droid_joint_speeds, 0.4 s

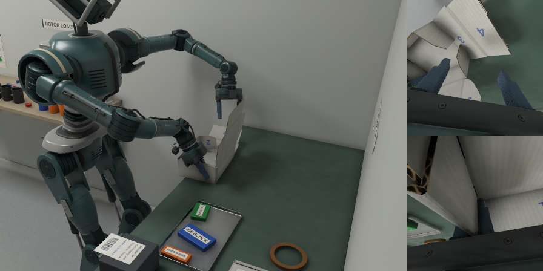R joints 72 1 -109 82 37 -68 97, 498 66 833, 56 4 -83, -6 100 1, 9. L joints 90 78 -105 97 104 -59 -34, 455 388 946, 20 -32 -93, 73 68 -7, 79. Torso joints 445. Base. Camera 984 -1062 1592, -37 82 -44, 91 42 3

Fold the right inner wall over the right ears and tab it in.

[-0.01, -0.01, -0.01, -0.02, -0.01, 0.01, 0.00, 0.94, 0.11, -0.27, -0.06, 0.11, -0.25, -0.29, -0.16, 0.11, 0.006, 0.000, 0.000, 0.000]
